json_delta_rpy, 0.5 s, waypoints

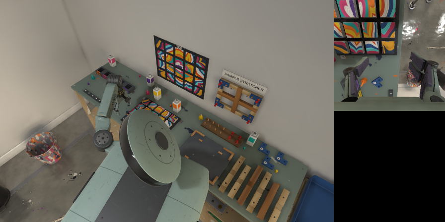R 553 478 131, 0 1 -100, -96 27 0, 99. Base. Camera -117 -196 1162, 57 30 -77, 42 -91 -4

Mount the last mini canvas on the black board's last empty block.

{"arm": {"position": {"x": -69.0, "y": 18.7, "z": 21.7}, "rotation": {"roll": -0.3, "pitch": 0.2, "yaw": 0.0}}, "base": {"forward": 0.0, "left": -0.2, "turn_left": 0.0}}
